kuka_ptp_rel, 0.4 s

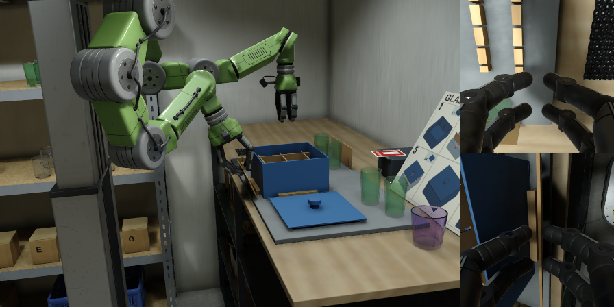R joints -57 -47 59 101 118 122 9, 314 6 80, 41 0 -91, -91 -1 -41, 9, tips 18 -12 147, 18 13 146, -18 13 146, -18 -12 147. L joints 13 -7 84 34 122 145 18, 518 301 153, 0 0 -100, 0 100 0, 9, tips 18 13 147, 18 -13 147, -18 -13 147, -18 13 147. Torso joints 810. Base. Camera 134 -1187 452, 12 96 -26, 99 -14 -5

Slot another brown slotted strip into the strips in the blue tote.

R: PTP_REL {A1 3.63, A2 1.03, A3 2.20, A4 -2.68, A5 2.03, A6 3.87, A7 -5.16}
R: GRIP(0.0)
R: SET_thumb({thumb_x 0.0, thumb_y 7.1, thumb_z 0.1})
R: SET_index({index_x 0.0, index_y -3.5, index_z 0.0})
R: SET_middle({middle_x 0.0, middle_y -4.8, middle_z 0.0})
R: SET_ring({ring_x 0.0, ring_y 7.3, ring_z 0.5})
L: PTP_REL {A1 -0.01, A2 -0.08, A3 0.07, A4 0.04, A5 -0.02, A6 0.02, A7 -0.01}
